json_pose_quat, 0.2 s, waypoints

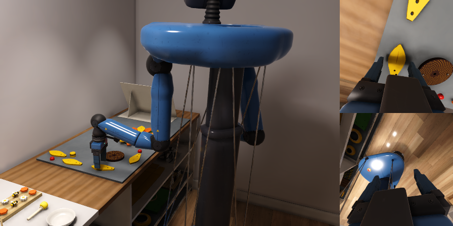R 240 -215 768, 0 0 -100, 0 -100 0, 94. L 263 453 798, 0 0 -100, 84 -54 0, 70. Base. Camera -1100 683 1527, 87 -39 -32, -40 -92 4
{"right": {"position": [0.240, -0.215, 0.768], "rotation": [0.000, 1.000, 0.001, 0.001], "gripper": 0.094}, "left": {"position": [0.263, 0.453, 0.798], "rotation": [0.001, 0.878, 0.478, 0.000], "gripper": 0.070}, "base": [0.000, 0.000, 0.000]}

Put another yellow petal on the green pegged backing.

{"left": {"position": [0.264, 0.453, 0.785], "rotation": [-0.003, 0.876, 0.482, 0.001]}}
